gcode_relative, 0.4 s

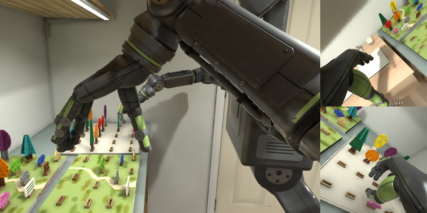R 511 -335 952, 12 4 -99, 98 17 13, 27, tips 15 26 124, 24 68 125, 6 67 126, -10 41 66, -22 39 59. L 358 359 1141, 0 0 -100, -100 0 0, 96, tips 15 12 123, 21 -106 124, 4 -106 125, -13 -107 122, -28 -104 102. Base. Camera 239 682 1282, 12 -96 -24, -99 -13 2

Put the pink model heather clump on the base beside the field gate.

T1 G91 G1 X-2.6 Y-63.2 Z-31.7 A-0.4 B-0.4 C0.5 S26.5
T2 G91 G1 X-0.2 Y-0.5 Z0.2
